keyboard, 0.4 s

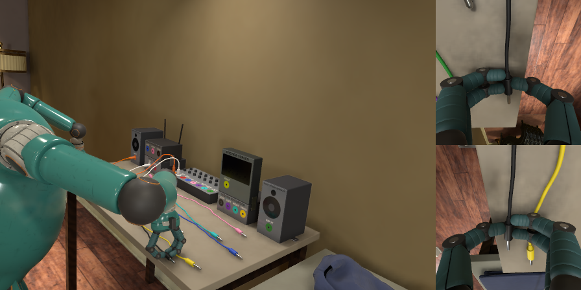R -106 553 882, 9 99 -10, 76 0 66, 6, tips 0 -12 128, 12 11 130, -12 12 130. L -639 550 1490, -11 99 8, -77 -3 -64, 6, tips 0 11 129, 12 -11 130, -12 -12 130. Base. Camera 554, 2 22 98, 100 -9 0

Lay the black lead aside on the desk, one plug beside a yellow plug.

R> z14 thumb 0 -14 5 index 0 12 4 middle 0 11 3 L> z14 thumb 0 15 6 index 0 -11 4 middle 0 -12 5
